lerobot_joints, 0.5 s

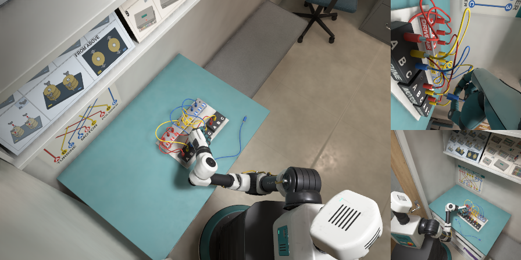R joints 9 11 117 -56 -100 -7, 335 -445 131, -44 -72 -53, 82 -56 8, 1, tips 18 34 106, 19 56 109, 6 44 63, -10 43 56, -22 41 51. Torso joints 340. Base. Camera 405 58 1272, -2 -41 -91, -100 -6 5
{"j1.pos": 9.3, "j2.pos": 11.4, "j3.pos": 116.7, "j4.pos": -56.3, "j5.pos": -99.9, "j6.pos": -7.3, "grip.pos": 1, "thumb_x.pos": 17.7, "thumb_y.pos": 33.7, "thumb_z.pos": 106.5, "index_x.pos": 19.5, "index_y.pos": 55.6, "index_z.pos": 109.2, "middle_x.pos": 6.3, "middle_y.pos": 44.5, "middle_z.pos": 62.7, "ring_x.pos": -9.9, "ring_y.pos": 42.8, "ring_z.pos": 56.0, "little_x.pos": -21.7, "little_y.pos": 41.3, "little_z.pos": 51.3, "t1.pos": 339.6, "forward.pos": 0.0, "left.pos": 0.0, "turn_left.pos": 0.0}

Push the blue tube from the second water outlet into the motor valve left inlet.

{"j1.pos": 9.4, "j2.pos": 10.1, "j3.pos": 113.9, "j4.pos": -56.3, "j5.pos": -100.1, "j6.pos": -7.5, "grip.pos": 0, "thumb_x.pos": 18.8, "thumb_y.pos": 34.6, "thumb_z.pos": 105.5, "index_x.pos": 19.1, "index_y.pos": 50.6, "index_z.pos": 106.2, "middle_x.pos": 6.3, "middle_y.pos": 44.5, "middle_z.pos": 65.8, "ring_x.pos": -9.9, "ring_y.pos": 41.7, "ring_z.pos": 58.0, "little_x.pos": -20.8, "little_y.pos": 40.3, "little_z.pos": 53.4, "t1.pos": 339.7, "forward.pos": 0.1, "left.pos": 0.1, "turn_left.pos": 0.0}
